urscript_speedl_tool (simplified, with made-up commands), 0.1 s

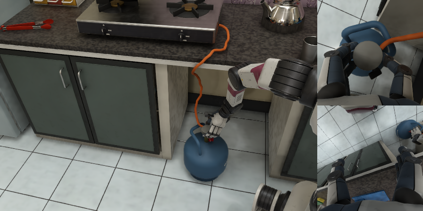R 635 585 788, 0 100 0, -81 0 58, 126, tips 0 -75 145, 23 74 147, 0 74 147, -23 74 147. L 198 1197 1127, -48 87 8, -2 -10 99, 52, tips 0 32 143, 23 -35 147, 0 -38 146, -23 -25 145. Camera 1527, -4 66 75, 100 6 0

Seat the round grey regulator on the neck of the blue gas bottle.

right: speedl(in_tool([0.000, 0.000, 0.000, 0.00, 0.00, 0.00]), a=5)
right: rq_move(0)
right: set_thumb([0.000, 0.000, 0.000])
right: set_index([0.000, 0.000, 0.000])
right: set_middle([0.000, 0.000, 0.000])
right: set_ring([0.000, 0.000, 0.000])
left: speedl(in_tool([0.022, 0.012, -0.025, 0.00, 0.00, 0.00]), a=5)
left: rq_move(180)
left: set_thumb([0.000, 0.000, 0.000])
left: set_index([0.000, 0.000, 0.000])
left: set_middle([0.000, 0.000, 0.000])
left: set_ring([0.000, 0.000, 0.000])
